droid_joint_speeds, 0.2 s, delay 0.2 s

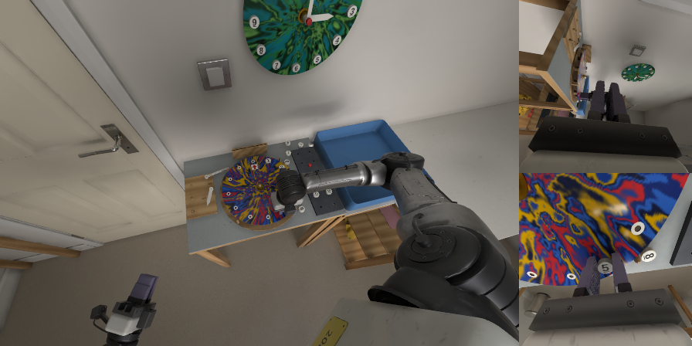R joints 20 58 -49 130 51 -92 88, 322 -276 36, 0 0 -100, -50 -87 1, 22. L joints 70 59 -124 118 81 43 -115, 418 163 118, 57 -82 2, -1 1 100, 8. Torso joints 467. Base. Head -43 59. Camera 209 -46 692, 37 -35 -86, -69 -73 0

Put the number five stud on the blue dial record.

[0.00, 0.00, 0.00, 0.00, 0.00, 0.00, 0.00, 0.64, 0.00, 0.00, 0.00, 0.00, 0.00, 0.00, 0.00, 0.90, 0.000, 0.000, 0.000, 0.00, 0.00, 0.00]
